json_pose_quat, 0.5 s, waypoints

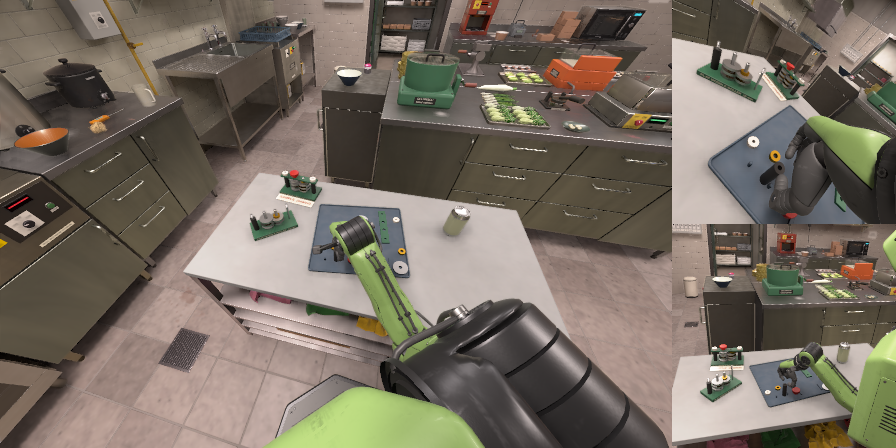R 466 -231 66, 0 0 -100, 95 -32 0, 15, tips 18 26 107, 17 68 108, 6 44 75, -10 40 66. Head -28 49. Camera 119 -37 633, 58 -31 -75, -48 -88 0
{"arm": {"position": [0.466, -0.231, 0.066], "rotation": [0.000, 0.812, 0.584, 0.001], "gripper": 0.015, "thumb": [0.018, 0.026, 0.107], "index": [0.017, 0.068, 0.108], "middle": [0.006, 0.044, 0.075], "ring": [-0.010, 0.040, 0.066]}, "head": [-0.495, 0.847]}

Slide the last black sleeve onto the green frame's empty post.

{"arm": {"position": [0.470, -0.231, 0.049], "rotation": [0.000, 0.808, 0.590, 0.001]}}
